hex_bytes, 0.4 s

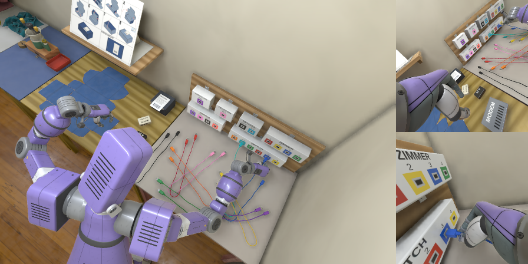R 494 1164 502, 43 63 65, 83 0 -55, 0, tips 12 41 123, 17 49 125, 6 45 63, -10 43 56. L -350 987 605, 1 100 0, -77 1 -63, 15, tips 15 -25 124, 15 -68 125, 6 -43 75, -10 -40 67. Base. Camera 1251, 9 86 50, 99 -10 0

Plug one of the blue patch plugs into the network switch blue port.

7DE81480C800800800FFF80080080080081080A800800800800800800800800800800800800D5F800800800800800800800800800800800800803800803
